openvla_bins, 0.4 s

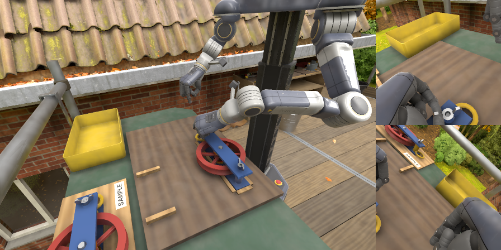R 9 -108 772, -5 89 45, -82 23 -53, 0, tips 21 45 80, 17 48 124, 6 44 75, -10 40 67, -23 39 60. L 66 27 679, 3 52 85, 100 2 -4, 0, tips 17 -37 105, 19 -53 108, 7 -45 63, -10 -42 56, -22 -42 51. Base. Camera 1266, -5 -85 -52

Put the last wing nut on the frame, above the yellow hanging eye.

128 128 128 128 128 128 0 128 128 128 128 128 128 128 128 128 128 128 128 128 128 128 128 128 128 128 128 128 9 127 138 132 127 119 132 128 128 128 128 129 128 128 128 128 128 128 128
